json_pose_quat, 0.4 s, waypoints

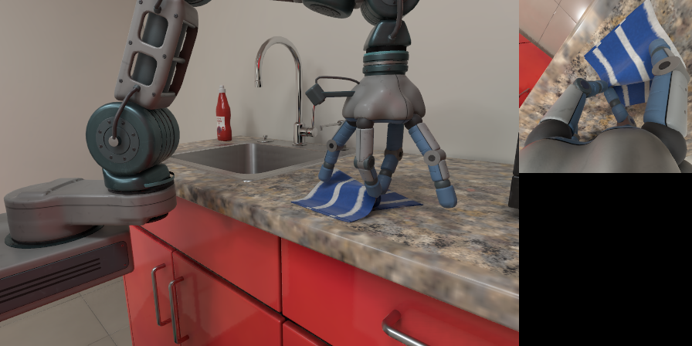R 410 -423 958, -1 1 -100, 100 0 -1, 0, tips 0 -8 158, 97 0 155, 0 9 158, -98 0 156. Camera -50 -664 1096, 65 72 -23, 74 -68 -3
{"arm": {"position": [0.410, -0.423, 0.958], "rotation": [0.005, -0.707, -0.707, 0.000], "gripper": 0.000, "thumb": [0.000, -0.008, 0.158], "index": [0.097, 0.000, 0.155], "middle": [0.000, 0.009, 0.158], "ring": [-0.098, 0.000, 0.156]}}

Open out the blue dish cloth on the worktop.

{"arm": {"position": [0.408, -0.474, 0.934], "rotation": [0.001, -0.707, -0.707, 0.001], "thumb": [0.000, 0.010, 0.148], "middle": [0.000, -0.016, 0.142]}}
